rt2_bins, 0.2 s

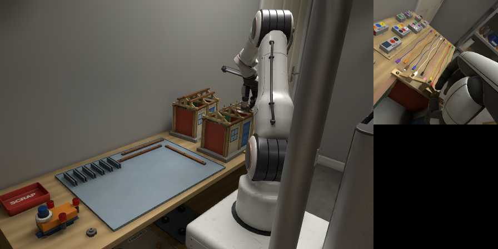R 463 -574 187, 0 0 -100, 6 -100 0, 10, tips 25 44 155, 25 90 157, 9 61 105, -14 57 92, -31 56 85. Base. Camera -208 623 616, 63 -69 -36, -73 -68 4

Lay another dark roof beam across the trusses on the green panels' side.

0 128 129 140 128 128 128 236 128 128 128 128 128 128 128 128 128 128 128 128 128 128 128 128 128 128
